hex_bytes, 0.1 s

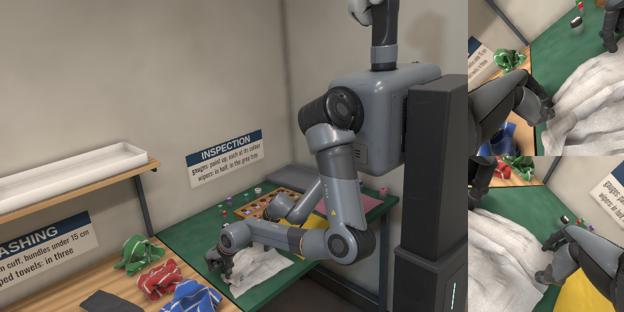R -6 753 1066, -2 100 1, -75 -2 66, 30, tips 15 13 124, 26 75 125, 6 44 75, -13 40 66. L -136 754 933, 1 100 1, 74 0 -67, 1, tips 17 -27 123, 23 -43 122, 6 -45 63, -14 -43 56. Base. Camera 770, -4 34 94, 99 13 0

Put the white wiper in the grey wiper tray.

800800800800800800B6A8008008007FF7EB800800800800800800800800800800800800800FF5800800800800800800800800800800800800800800800
